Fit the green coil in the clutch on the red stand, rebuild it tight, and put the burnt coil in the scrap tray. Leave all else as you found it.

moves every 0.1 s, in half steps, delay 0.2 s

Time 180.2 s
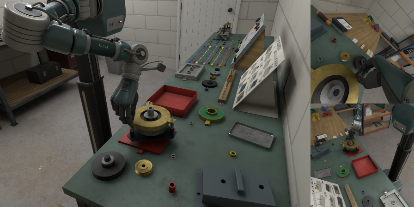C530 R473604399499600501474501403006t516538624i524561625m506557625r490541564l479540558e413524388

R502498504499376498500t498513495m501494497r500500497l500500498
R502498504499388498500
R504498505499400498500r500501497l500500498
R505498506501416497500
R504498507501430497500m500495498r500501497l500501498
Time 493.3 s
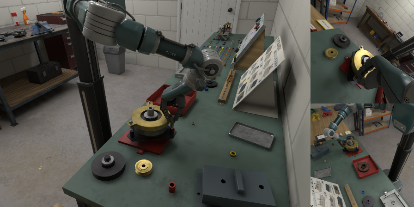C530 R510604402499600500403500522007t515534625i525557627m506556626r490540566l478539560e462525399

R501502502500520500500t501516495i498490497m499494497r500500497l501500497
R501502502500544500500t501517494i498490496m499492496
R499502503499580498500t502516495i498490496r500500497l501500497e474512488
R499502503499610498500r500500497l501500497
R499502503499626498500e435508472
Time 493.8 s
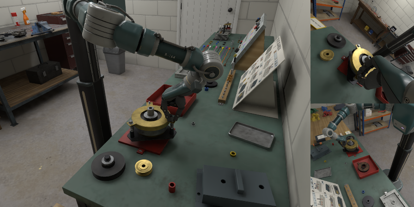C530 R510604402499600500409499541005t514536624i525555626m506556626r490540563l479539557e461526399

R499502503499630498500r500500497l500500498
R499502503500632500500m500491496r500500497l500500498
R499502503500632500500e391496469
R499502503500632500500m500492496r500501498l500501498
R499502503500628500500
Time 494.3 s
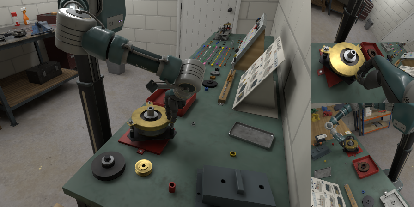C530 R510605402499600500491500600004t514536625i525554626m506556626r490540559l479539554e445528392

R499502503500616500500t506516494e403482489
R499502503499602498500r499501499l500501499
R498502501499592498500t510517495i498494498e443468497
R499502503500576500500
R499502503500564500500r500502499l500501499
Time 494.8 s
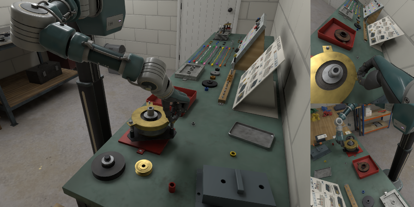C530 R510605402499600500577501563004t511536624i525553625m507557625r490541557l478541552e421524388

R499502503500556500500
R499502503500554500500
R499502503500554500500t509516494m499490496
R499502503500556500500
R499502503500558500500
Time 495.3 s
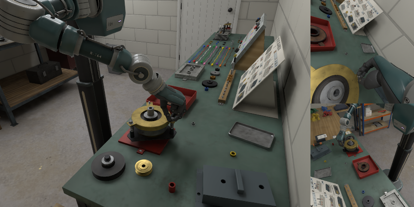C530 R509605402499600500599501516003t512536625i524552625m507558626r490543556l478542551e414518388

R499502503500558500500e504508500
R500502500500558500500t511517494i498498499m499489495
R500504500500570500500
R499502498501590502500t501514495
R496502497501608502500t496512496i499496498
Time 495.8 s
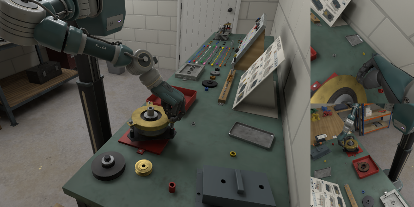C530 R510605403500600500595500469001t520538624i523550624m506558626r490543556l478542551e414520388

R496502500500620500500m500491496e592520506
R494504501498628501500
R492504502499630503500
R491502504499630503500e604526525
R492502506499632503500e597526530
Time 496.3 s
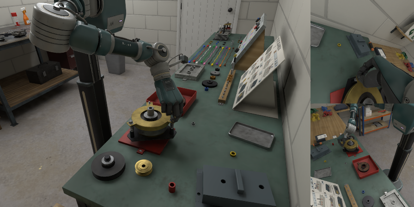C530 R511605402501600500530500405000t522545622i523554625m507556625r490543556l478542551e431525389

R492504506499622503500
R493504508502596504500
R492504511502564504500
R494504510501532502500
hold
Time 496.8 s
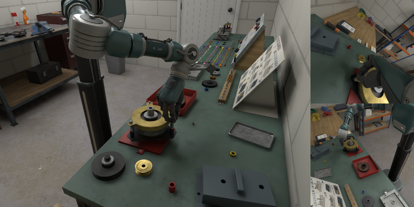C530 R510604401500600499439500421000t522544622i524554625m507558626r490543556l478542551e451531395

hold
hold
Rt494504498i499495498m499493497r500500501l500499501
Rt493495500i500503499m499501498r500497503l501498504
Rt492486501i501511500m500507499r500498506l500499505
R495502509t492484502i500512500m500509500l501499505
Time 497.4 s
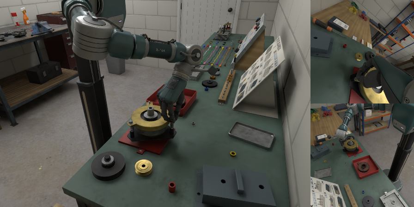C530 R510604401500600499432499427000t523543622i524554625m507558626r490543557l478541551e453533396

Rt491484503m500508501r500500503
Rt497492501r500500502l500500502
Rt499498500m500504500r500500502l500500502
Rt501501500m500503501r500500502
Rr500500502
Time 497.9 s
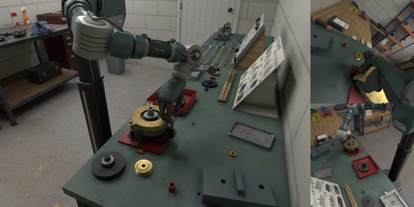C530 R510605402500600500432499426026t514526624i524566625m506566625r490541563l478540557e453533396

Rr500500502
Rl500499501
hold
Rl501499501
R499494503500496500500
R500478504500478500500
R504458507500454500500m500501501
R509444513499428498500m500498500e472458483
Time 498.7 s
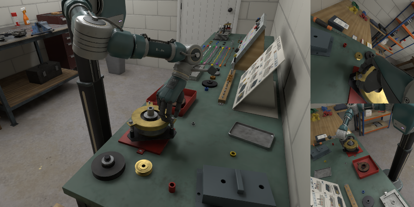C530 R510604402499600500434499425026t515527625i524567625m506568626r490541566l479539560e453533396

R518446523499410498500e466452481
R527464533500402500500m500498499
R536482542498400501500
R542494544498400501500
R543498546499400498500e474484493
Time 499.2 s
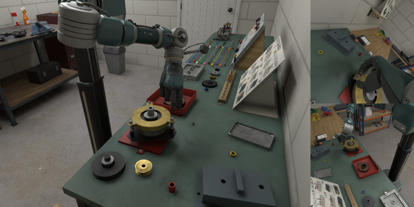C530 R514594407500600500496500400025t515527625i524567625m506566625r490541566l479539560e447524392

R543500546499400498500
R541502547501400497500
R537508544502400499500
R535512539502400499500e475492494
R530520534499400498500e482490495
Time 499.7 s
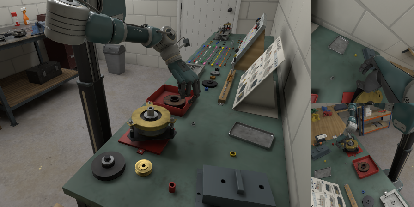C530 R525594418500600499574499433025t515527625i524567625m506566625r490541566l479539560e441521391

R526528530501404497500e495488498
R518532523502418499500e509482500
R514528515502432499500
R511528513502438499500
R509528509502444499500
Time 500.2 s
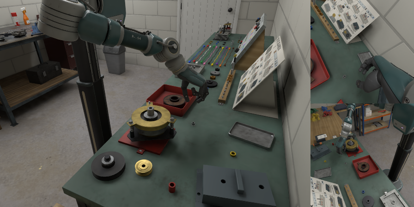C530 R532600424500600499600500506025t515527625i524567625m506566625r490541566l479539560e438518390

R508528507499450498500
R507528505499452498500e511544504
R504528509499452498500e499572503
R503540510500444500500e500600509
R503558510500432500500e520606522
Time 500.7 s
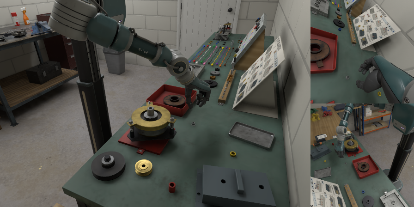C530 R534607426500600500587500549025t515527625i524567625m506566625r490541566l479539560e445518392

R503570510502428499500
R504562507501440497500
R501546506501458497500
R497524504
hold
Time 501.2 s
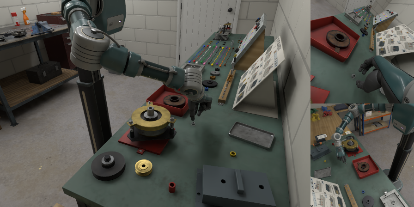C530 R535622428500600502551498586025t515527625i524567625m506566625r490541566l479539560e450540397

hold
hold
R500512509
R499524516
R497530517
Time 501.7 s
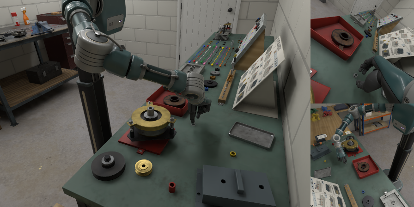C530 R535623428500600502546498589025t515527625i524567625m506566625r490541566l479539560e452543398

R497526512
R496522506
R497518504
R499510503
hold
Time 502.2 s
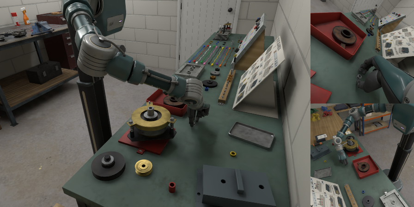C530 R535630430500600502546498589025t515527625i524567625m506566625r490541566l479539560e453546400

Rt500501500
Rt500504500i500498500m500498500
Rt500506500i500496500m500495500
Ri500496500
Rt499507499i500495500m500495500
Rt500507499i500495500m500495500
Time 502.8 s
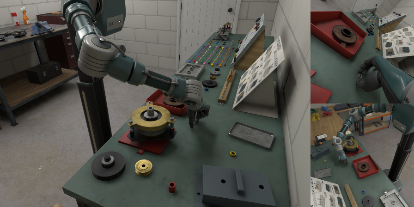C530 R535631430500600502547498588020t515528625i524564625m506563625r490541566l479539560e453547400

Ri500495500m500495500
Rt500505500i500495500m500495500
Rt500505500i500495500m500495500
R497502504t500500499i500499500m500495500
Rt500504498i499498499m500499499
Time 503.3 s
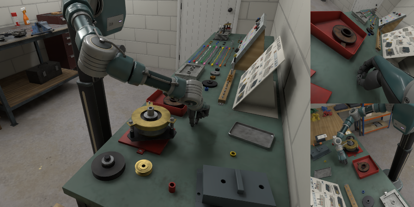C530 R535631430500600502547498589008t515534625i524558626m506556625r490541566l479539560e453547400

Rt501509497i499497498m500497497r500500498l500501498
Rt501512497i499496498r500500497l501500497
R497500504t501511498
R497490504i499496499m500496498r500500497l501500497
R500474504t501509498m500495498r500500497e504482494
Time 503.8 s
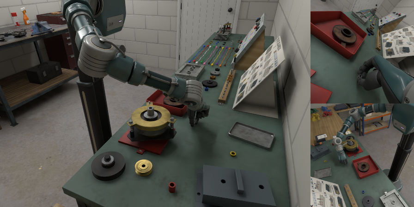C530 R535631430500600502546498589006t515535624i524557625m506556625r490540564l479539557e453547400

R499452503i499495499l500500498
R499442503i499494498r500500497l500500498
R496458502
R499480503r500501497l500501498
hold
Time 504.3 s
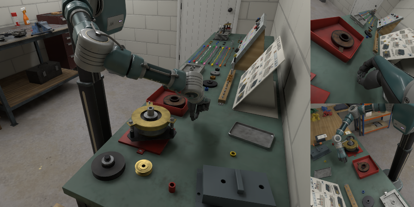C530 R535622430501600502547498589005t516536625i524557626m507555625r490540560l479539554e452542398

hold
Rr499501498l500501499
R496486502500496500500
R492464502500492500500
R486432503500484500500
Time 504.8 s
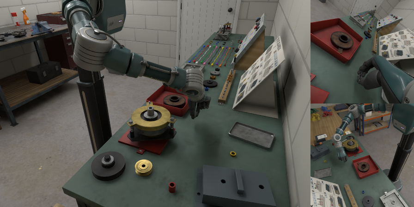C530 R535621430500600502546498589005t515536625i524556625m507555625r490542557l479541552e452541398

R475404503500476500500m499496498r500502499l500501499e485456483
R462396505502470499500e480452481
R449404505502468499500e471458481
R429430506503466501500e460470482
R409454505503466501500
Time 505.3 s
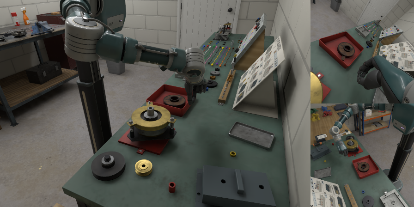C530 R529602430501600503530497595005t515536625i524556625m506555625r490543556l478542551e448533394

R389476505503466501500
R380490505503466501500
R384506508501468502500
R397524508501468502500e441496493
R421534507501472502500
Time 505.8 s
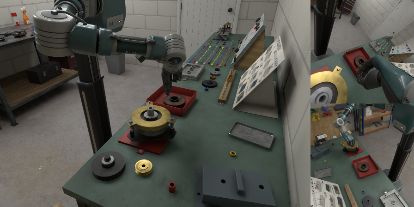C530 R504593431500600505501495600005t515536625i524556625m506555625r490543555l478542551e432528389

R449538505501480502500
R472532502501488502500
hold
R496504502
hold
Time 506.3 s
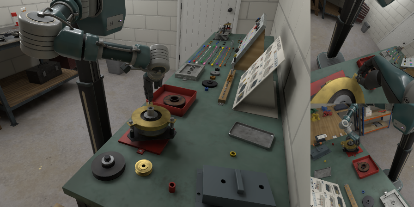C530 R489601431499600505483495598005t515536625i524556625m506555625r490543555l478542551e423529389

hold
R497504504
R497508504
R499512503
R499512503
R499508503
hold
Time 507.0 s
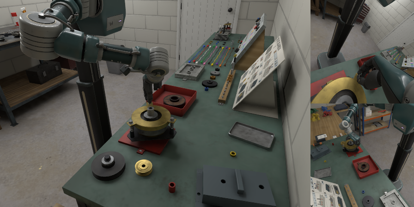C530 R489602431498600505483494598005t515536625i524556625m506555625r490543555l478542551e423529389

hold
R500500504497500499500t500504499i499498500m500499500
R500500504495500498500t499500500i500499500m500499500
R500500504495500498500t500499500i500501500m500501500
R500500504495496498500t500498500i500502500m500502500
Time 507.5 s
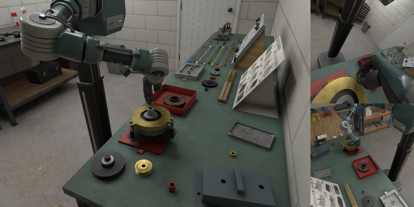C530 R489603431499600504483495598005t515535625i524557626m506555625r490543555l478542551e424530389

R499500503495472498500t500498500i500503500m500503500
R499502503495442498500t500497499i500503499m500504500
R500502504497410499500t500495500i500506500m500509501r500498504l500498503e579506510
R500500504498386501500t500505500i500496500m501501502r500497511l501497509
R499498503498374501500t500506500i499496500m501503501e595498520
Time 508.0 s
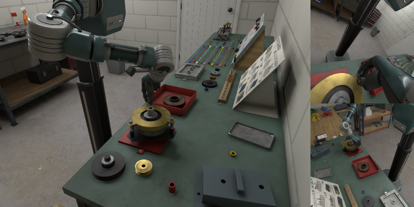C530 R489604431500600500458500591011t515532624i524560625m506556623r490543556l478542551e428530389

R499498503498372501500t500507500i499494500m500501501r500499506
R497498504500372500500t500506500i499499500m500503500
R498500505500376500500t500504499i499496499m500497500e559488520
R498498505498392501500t500509496i499495498m500493498r500500498l500500498e550468516
R498498505498416501500t500514494i499492497m500491497r500500497l501500497e539460512
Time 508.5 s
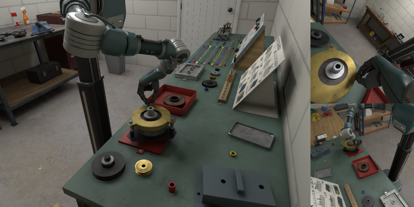C530 R489604432500600500400500506009t516536625i524558626m506562626r490540566l479539560e449531394

R497498504498452501500t499514494m500494497r500500497
R497498504500482500500t497514495i499492497r500500497l501501497
Rt496511496i499494498m500495498r500500497
Rt495512496r500500497l500500498
Rt495513495m500494497r500500497l500500498
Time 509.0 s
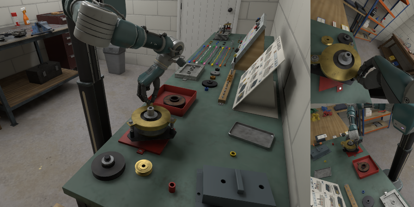C530 R490604432499600500409499458004t519538624i524556625m506558625r490540562l479540556e457525396

R497498504500510500500l500500498
R497498504500530500500r500501497l500501498e494496496
R497498504499562498500
R495500504499596498500
R495500504500620500500t496513495r500501499l500501499
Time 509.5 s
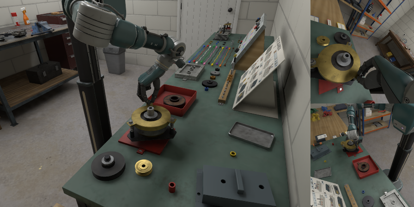C530 R490604431499600500405499470004t518538624i524556625m507559625r490541558l479540553e456525396

R496500506500628500500e436512478
R498498505500630500500
R499498507502632499500i499497499r499501499e408500476
R499500507502632499500
R501500506499630498500
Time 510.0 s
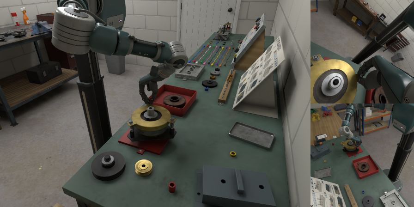C530 R489604431499600499424500565005t515538624i524555625m507560625r490542557l478541551e443527392

R501498506499630498500e384490490
R503500505499632498500
R503498505501622497500
R504498503501608497500
R504500503500596500500
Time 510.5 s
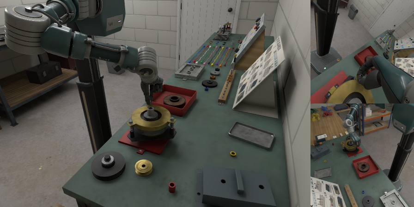C530 R488604431499600499525501597005t515537624i524554625m507559625r489542556l478541551e417525388

R504500503500584500500t500514495i499498499r500501499
R503500501499572498500
R503500501499566498500
R503500501499564498500
R503500501500564500500
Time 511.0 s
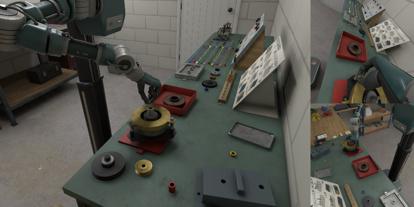C530 R488604432499600500584501555005t514537624i524555625m507560625r490543556l478541551e400523390

R503500501498566501500
R503500501498568501500
R503500501500570500500t501515495m499492497
R502500499500580500500
R502500499498594501500e562528490
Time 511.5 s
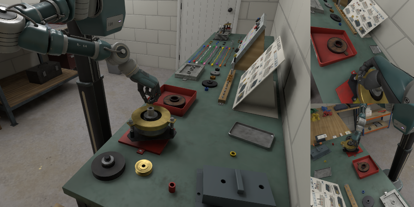C530 R488604432499600500600501502005t514537624i523555625m507560625r490543556l478541551e398524391

R502500499498608501500
R502500499498618501500
R502500499500626500500
R502500499498630501500e627570522
R500500500499618503500t500509497i500499499m499495498
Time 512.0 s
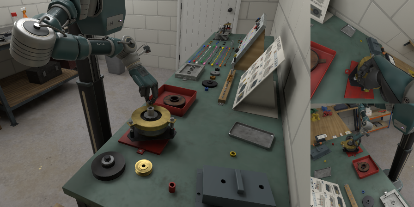C530 R489604432500600500566500425005t515537624i524555625m507559625r490543556l478541551e416534390

R498500501499590503500t500502499i500501500m500499500e583516519
R496500502501558502500t501500500m500501500e557484508
R496500502501528502500t501499500i500502500m501502500
Rt501499500i500503500m500503500
Rt500498499i500503500m500503500
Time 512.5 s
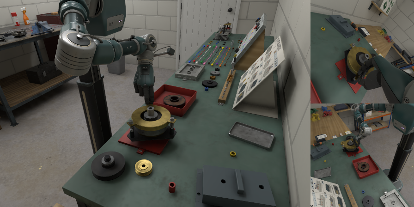C530 R489604432501600500493500400008t515535625i524556625m507560625r490543556l478541551e440543394

R499500503498490501500t500494499i500506500m500505500r500498502l500499502
R499500503498474501500t500494500i500506501m500503500r500499504l501497503
R499498503500448500500t500496500r501497505l501498505e468470485
R497498504500414500500r500499506l500499503
R497498504500386500500i500501500r500500504l500500502
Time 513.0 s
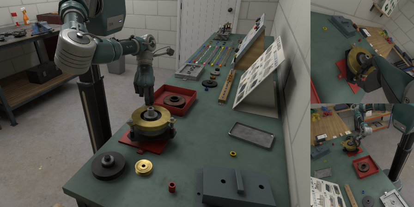C530 R489604432500600499503500400020t515529624i524563625m507565625r490541559l478539554e440542394

R496498502500374500500r500501503l500500502e366438477
R496498502502374499500r500500502l501499502
R499498503502378499500r500500502l501500502
R499498503501386497500l501500502
R501498502501404497500r500500501
